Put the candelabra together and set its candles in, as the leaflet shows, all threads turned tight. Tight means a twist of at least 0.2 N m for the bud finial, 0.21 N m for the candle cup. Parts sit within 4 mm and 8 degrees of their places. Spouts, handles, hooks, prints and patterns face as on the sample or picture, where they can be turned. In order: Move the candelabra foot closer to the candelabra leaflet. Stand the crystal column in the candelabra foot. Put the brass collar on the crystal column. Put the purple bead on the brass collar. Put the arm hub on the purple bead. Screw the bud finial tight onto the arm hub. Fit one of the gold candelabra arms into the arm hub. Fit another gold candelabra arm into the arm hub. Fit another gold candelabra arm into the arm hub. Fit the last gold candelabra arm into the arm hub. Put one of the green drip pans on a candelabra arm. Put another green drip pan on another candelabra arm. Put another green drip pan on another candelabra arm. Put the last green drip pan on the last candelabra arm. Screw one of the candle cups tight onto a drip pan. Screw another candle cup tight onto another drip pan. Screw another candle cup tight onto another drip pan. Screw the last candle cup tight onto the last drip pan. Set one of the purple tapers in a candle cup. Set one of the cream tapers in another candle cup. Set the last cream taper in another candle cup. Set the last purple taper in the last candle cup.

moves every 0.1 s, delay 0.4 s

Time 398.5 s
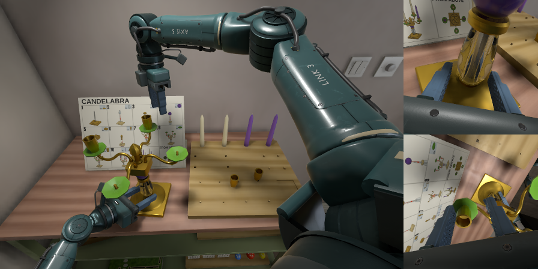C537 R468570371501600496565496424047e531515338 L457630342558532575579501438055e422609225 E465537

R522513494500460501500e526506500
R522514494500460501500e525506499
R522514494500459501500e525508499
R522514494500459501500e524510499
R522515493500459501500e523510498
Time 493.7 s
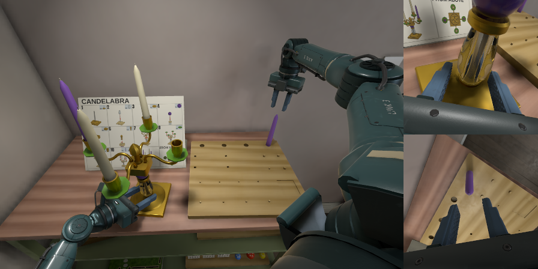C537 R577589408501600498572498431035e579535334 L457630342558532575579501438055e422609225 E465537

R500507500
R499513500500499500500
R499519500
R499522500
R500524500
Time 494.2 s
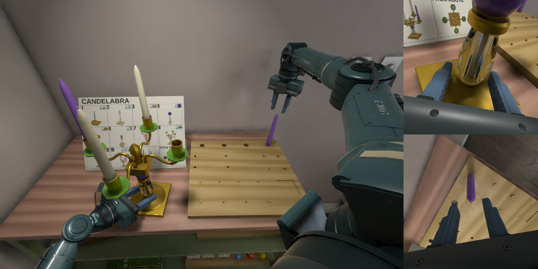C537 R577591409501600499572499431035e578536335 L457630342558532575579501438055e422609225 E465537

R500524501
R500524501
R499524501
R500520500
R500515500
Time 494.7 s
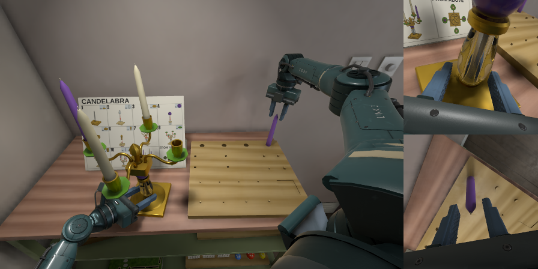C537 R577601409501600499573499431035e578540335 L457630342558532575579501438055e422609225 E465537

R499509501
hold
hold
R501500500500500500465
hold
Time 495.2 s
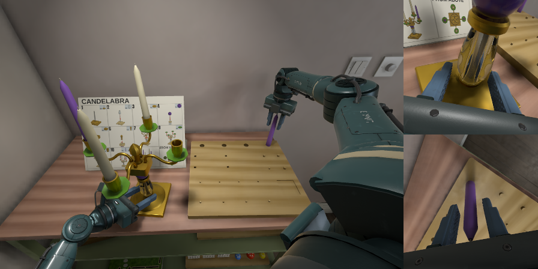C537 R577612409501600499573499431035e577544336 L457630342558532575579501438055e422609225 E465537

hold
hold
hold
hold
R499500500
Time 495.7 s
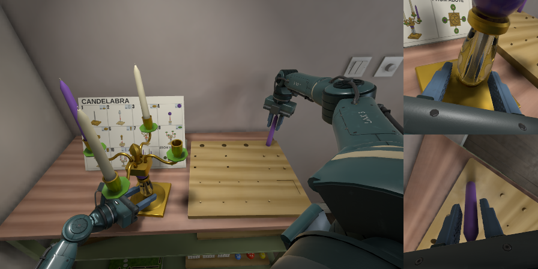C537 R577613409501600499573499432023e576544336 L457630342558532575579501438055e422609225 E465537

R499497500
R500493501
R500489501
R500488501
R499488500
R500490500
